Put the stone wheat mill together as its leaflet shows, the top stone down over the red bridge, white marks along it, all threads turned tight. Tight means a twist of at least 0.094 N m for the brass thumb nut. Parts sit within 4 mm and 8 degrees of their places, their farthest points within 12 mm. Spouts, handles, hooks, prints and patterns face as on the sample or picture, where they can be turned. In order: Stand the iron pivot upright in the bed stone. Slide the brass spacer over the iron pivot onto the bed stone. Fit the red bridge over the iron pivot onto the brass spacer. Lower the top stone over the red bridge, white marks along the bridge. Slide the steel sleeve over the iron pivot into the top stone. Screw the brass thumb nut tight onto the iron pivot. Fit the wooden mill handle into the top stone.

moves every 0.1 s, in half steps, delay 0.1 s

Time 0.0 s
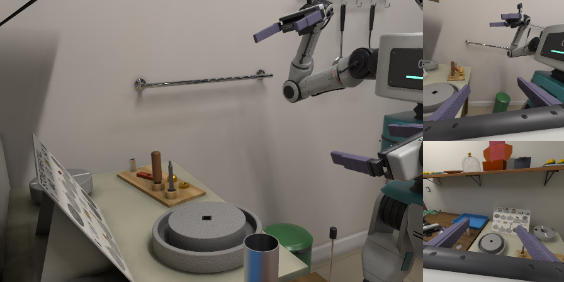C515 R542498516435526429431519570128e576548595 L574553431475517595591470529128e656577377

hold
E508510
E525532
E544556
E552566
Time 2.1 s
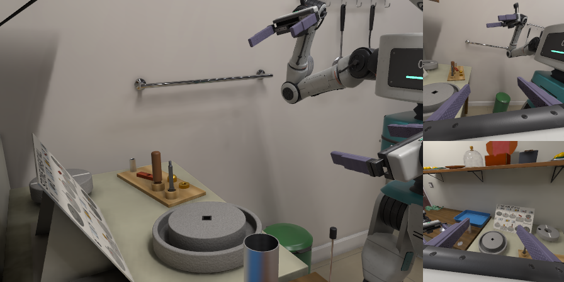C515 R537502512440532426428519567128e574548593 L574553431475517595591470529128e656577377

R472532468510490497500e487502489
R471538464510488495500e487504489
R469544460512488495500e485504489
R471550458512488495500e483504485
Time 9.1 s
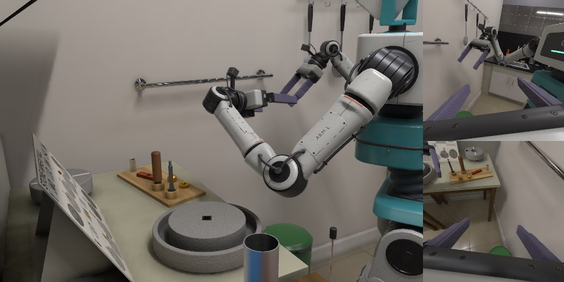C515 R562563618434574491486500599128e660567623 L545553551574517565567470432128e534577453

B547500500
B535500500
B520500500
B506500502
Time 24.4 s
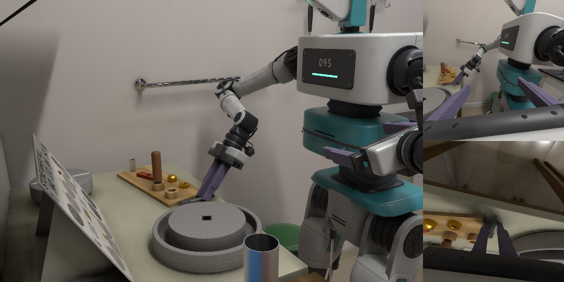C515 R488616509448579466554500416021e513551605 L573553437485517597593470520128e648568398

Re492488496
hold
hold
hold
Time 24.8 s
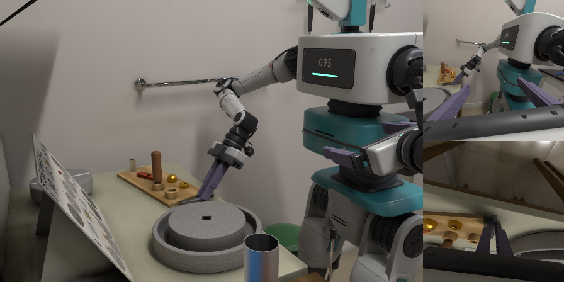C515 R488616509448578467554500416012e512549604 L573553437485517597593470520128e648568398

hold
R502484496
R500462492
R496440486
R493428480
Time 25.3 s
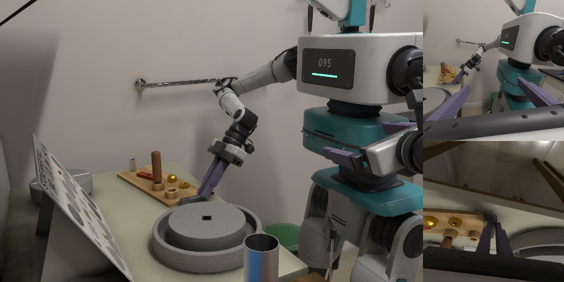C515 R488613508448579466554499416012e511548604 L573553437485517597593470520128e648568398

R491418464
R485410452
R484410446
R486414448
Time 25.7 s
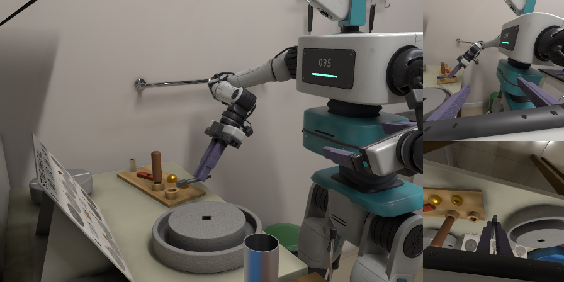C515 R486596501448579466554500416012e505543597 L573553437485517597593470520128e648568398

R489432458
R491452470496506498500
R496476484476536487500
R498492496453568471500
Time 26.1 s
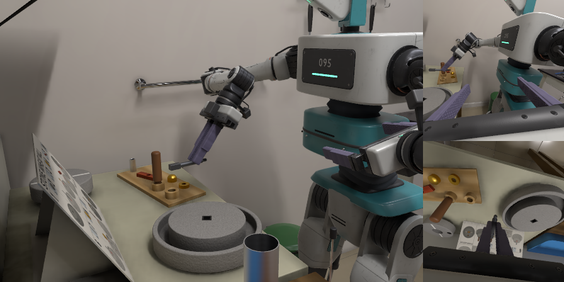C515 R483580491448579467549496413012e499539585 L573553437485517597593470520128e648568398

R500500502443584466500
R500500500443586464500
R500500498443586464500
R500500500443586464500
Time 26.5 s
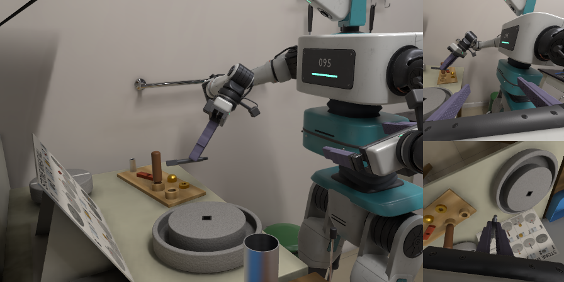C515 R483580491448579466485453413012e502548584 L573553437485517597593470520128e648568398

R500500502443586464500
R500498500443586464500
R500500500443588464500e512532494
R500500500443588464500e504510496
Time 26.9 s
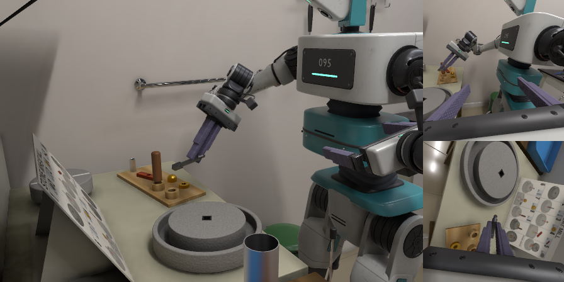C515 R484580491449579466428439468012e505557582 L573553437485517597593470520128e648568398

R500498500443586464500e500498502
R500498496445578466500e500498502
R503498478461542475500e498494504
R509496458476504485500e498494504
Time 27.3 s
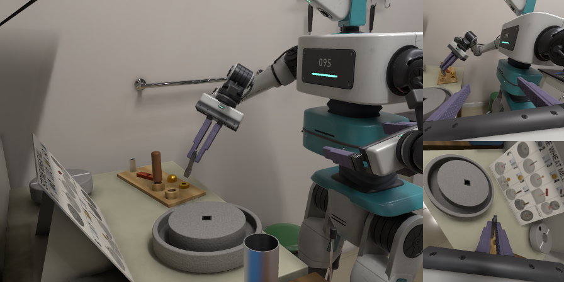C515 R483580491449579465415459532012e505557582 L573553437485517597593470520128e648568398

R514494442480482487500
R516492431478476487500
R516492427478474487500
R518490429478474487500
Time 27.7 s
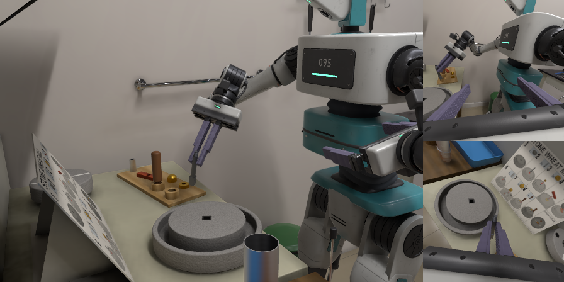C515 R486579477463576447408477531012e505558581 L573553437485517597593470520128e648568398

R518492429478474487500
R518494429476474487500
R518502429478474487500
R518510431480476487500
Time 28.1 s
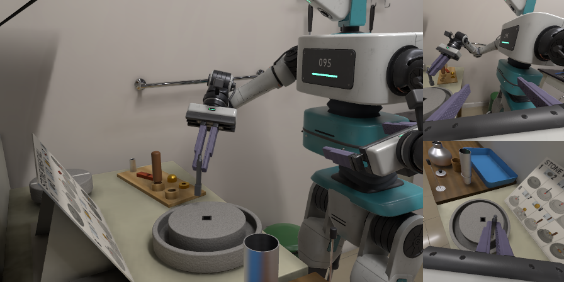C515 R490578462483568429401491515012e507561578 L573553437485517597593470520128e648568398

R516518441484482490500
R513520456486486492500
R509512476
hold
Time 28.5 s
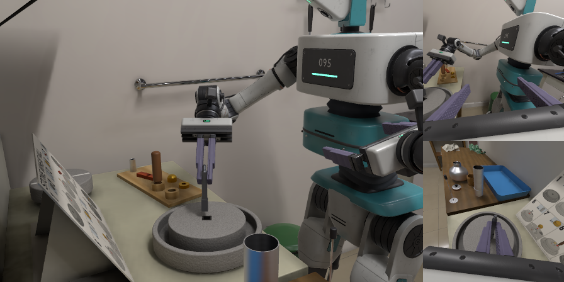C515 R493581450498560420400500502012e508565573 L573553437485517597593470520128e648568398

hold
hold
R500510500
R500518498502500500500
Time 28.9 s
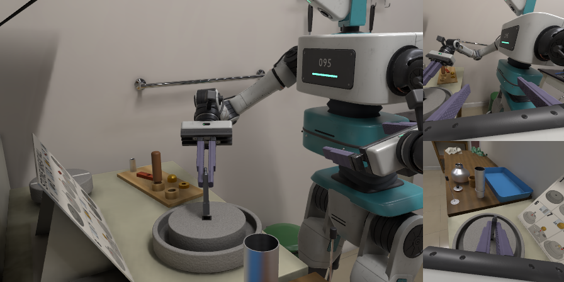C515 R493581450498560420400500502012e509565573 L573553437485517597593470520128e648568398

R502522498
R502520500
R500520500
R500522502
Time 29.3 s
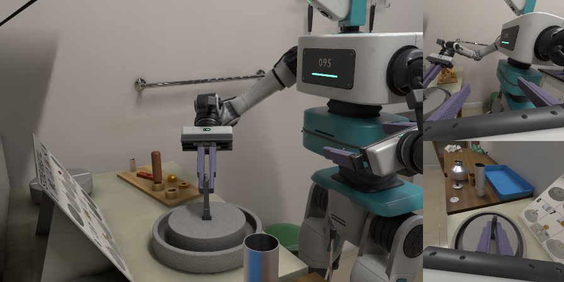C515 R494585449498561421400500502012e509566573 L573553437485517597593470520128e648568398

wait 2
R500512500
hold
R500514500
R500522500
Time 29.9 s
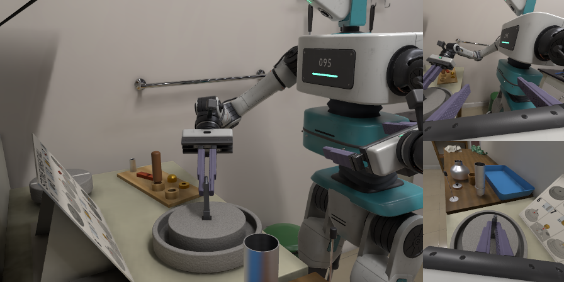C515 R494587450498560420400499502012e510567574 L573553437485517597593470520128e648568398

R500532500
R500538500
R500540500
R500540500
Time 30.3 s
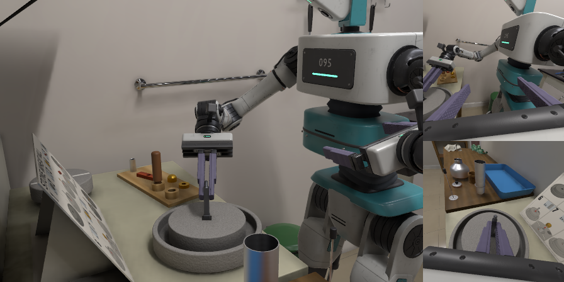C515 R494590450498560420400499502012e511569574 L573553437485517597593470520128e648568398

R500536500
R500536502
hold
R500538502
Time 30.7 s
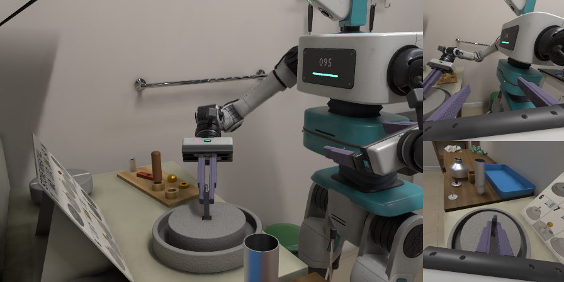C515 R494592449498558419400499502012e512570575 L573553438485518597593470520128e648568398

hold
R500536502
R500528502
R500518502508500498500
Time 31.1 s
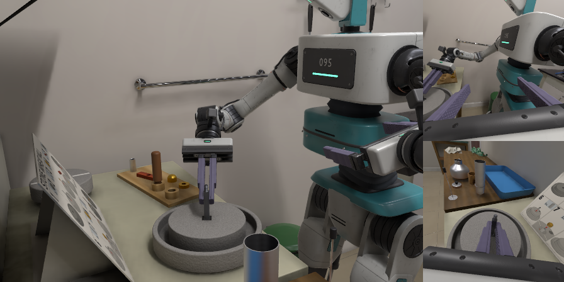C515 R494592449498558418400499502012e512570575 L573553438485518597593470520128e648568398

R500510502504500498500
R500502502
R500500502502500500500
hold
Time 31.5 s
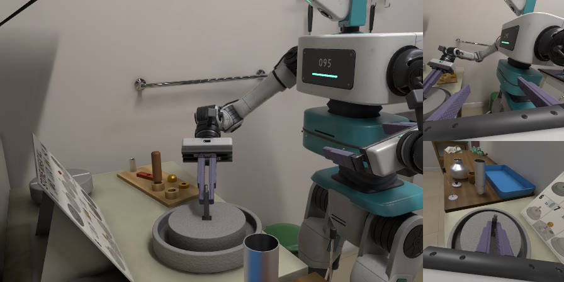C515 R494592449498559419400500502012e512570575 L573553437485517597593470520128e648568398

hold
hold
R500500500500500500526
hold
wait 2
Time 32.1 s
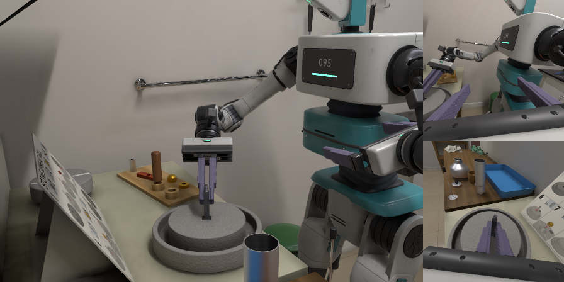C515 R494592449498559419400500502012e512570575 L573553437485517597593470520128e648568398

hold
hold
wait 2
R501492518
R499484540502504500500
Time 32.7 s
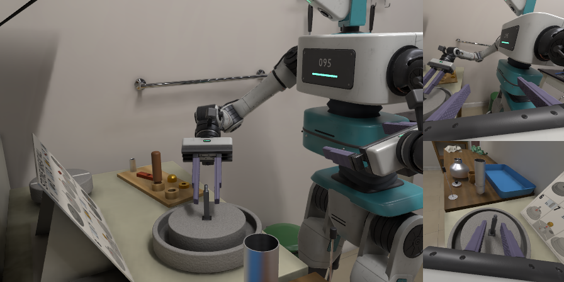C515 R494592450498559419400500502038e512569576 L573553437485517597593470520128e648568398

R492484566504516500500
R485492583506528498500
R477504589508534498500
R475516589510536498514
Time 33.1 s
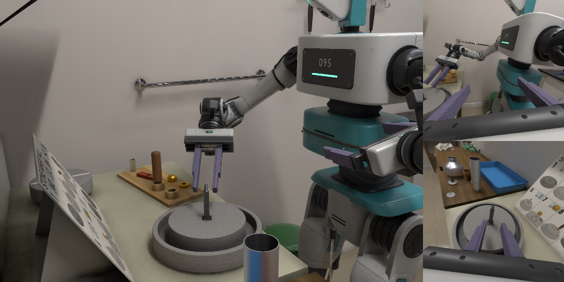C515 R492589463489561421401500514038e514568586 L573553437485517597593470520128e648568398

R473520589508536498500
R473522591508536498500
R473522591508536496500
R473522591508536496500
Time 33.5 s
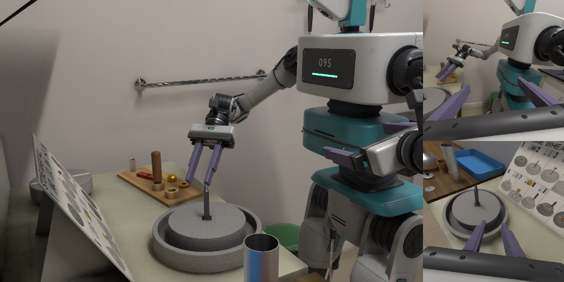C515 R485593485468566433410500543052e523566603 L573553437485517597593470520128e648568398

R475520591508536496500
R475520591508536496500
R475522591508536494500
R475522593506536494500
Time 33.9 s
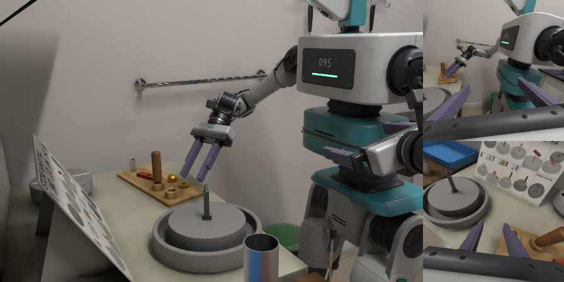C515 R481597502455570445423500563052e528563611 L573553437485517597593470520128e648568398

R477524593506536494500e521468539
R479524589506536494500
R482522573506530496500
R488518552504522496500
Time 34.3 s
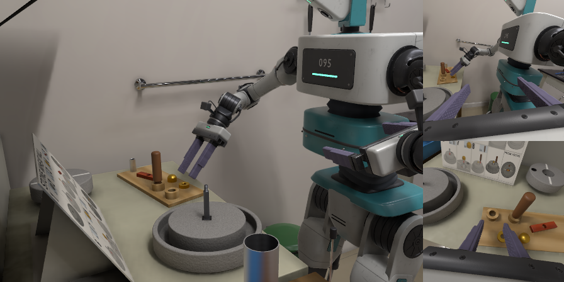C515 R475603524445575463445500583052e534556621 L573553437485517597593470520128e648568398

R493510528
R498504510
hold
hold
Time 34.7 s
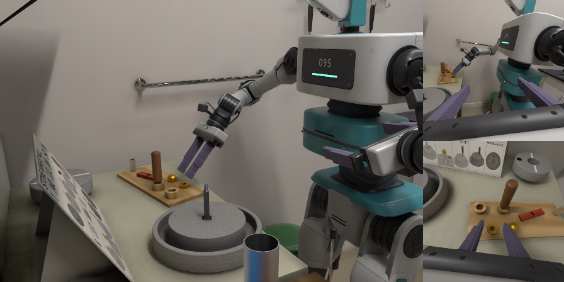C515 R474604530444576468451500587052e534555623 L573553437485517597593470520128e648568398

R494516496
R490534492
R488542492
R490540494
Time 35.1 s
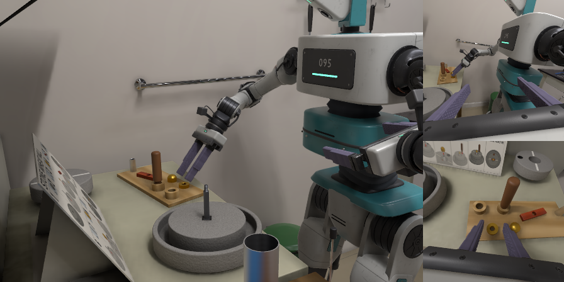C515 R472609529444576468451500587052e535559621 L573553437485517597593470520128e648568398

R494524496
R498508498
hold
R500502500500500500460
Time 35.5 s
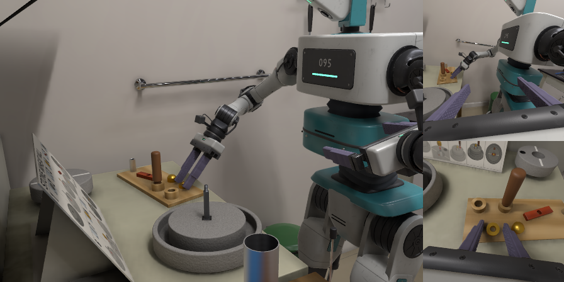C515 R471613528444576468451500587052e535560620 L573553437485517597593470520128e648568398

R500502500500500500460
R500502500500500498460
R500502500500500498460
R502502500500500500490
R502502500500500500490
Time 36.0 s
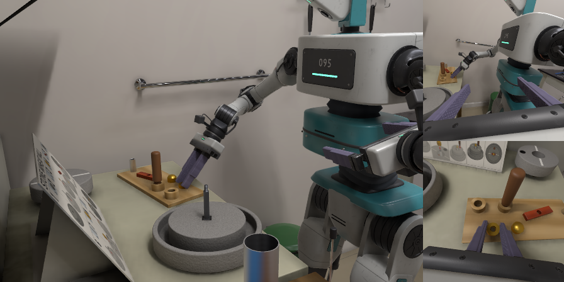C515 R471613528444576468451500587034e535560620 L573553437485517597593470520128e648568398

R502502500500500500490
hold
hold
hold
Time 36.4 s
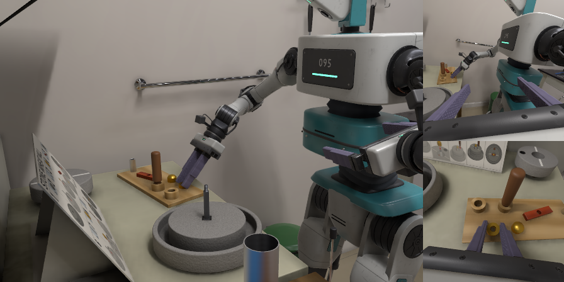C515 R471613528444576468451500587034e536560620 L573553437485517597593470520128e648568398

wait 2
R500482498
R502460488500496498500
R509442460500492500500
R516438431500488500500
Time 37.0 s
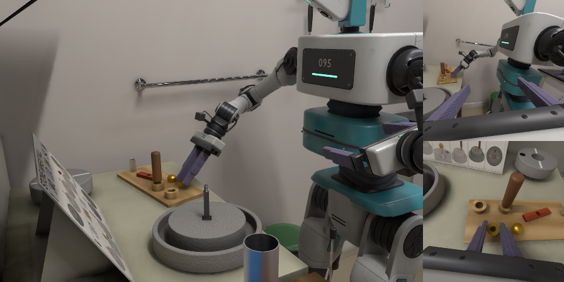C515 R472608526445577467449500586034e533560618 L573553437485517597593470520128e648568398

R521444411500484500500
R525450401500482500500
R525452399500484502500
R525452399500484500500e449520406
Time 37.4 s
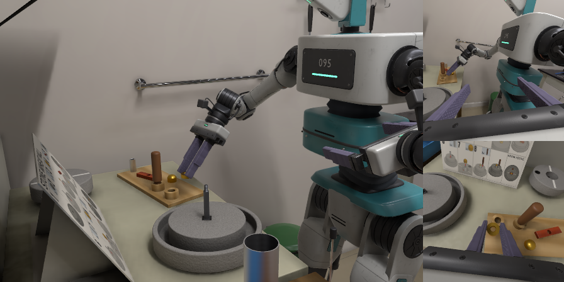C515 R477596507449577461439500580034e522569600 L573553437485517597593470520128e648568398

R527452401498484500500
R527454401498484500500
R527454401498484500500
R525452399500484500500
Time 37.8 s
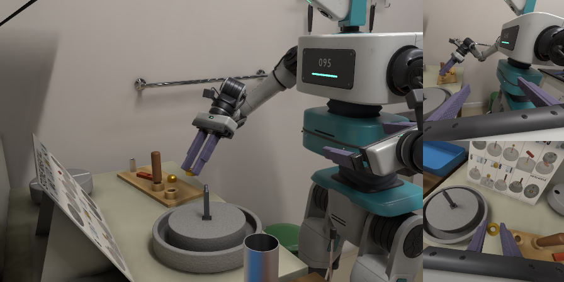C515 R482586485454576455430500572034e513570578 L573553437485518597593470520128e648568398

R525454399500482500500
R527458399498482500500e471466409
R527472399498484500500e474460421
R525488403498486500500e488470426
